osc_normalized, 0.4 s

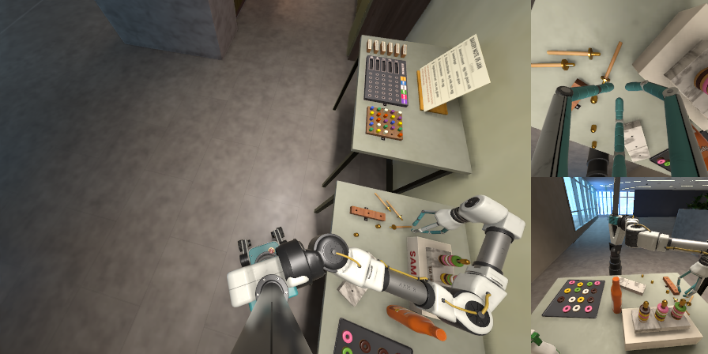R -11 -762 127, -11 10 -99, -93 34 14, 24, tips 0 -18 200, 16 9 200, -16 9 200. Base. Camera 124 -28 1039, 35 -10 -93, -29 -96 -1

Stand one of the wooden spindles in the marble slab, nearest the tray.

[0.294, 0.013, -0.085, 0.038, -0.099, 0.854, 0.72, 0.000, 0.000, 0.000, 0.000, 0.000, 0.000, 0.000, 0.000, 0.000, 0.000, 0.000, 0.000]
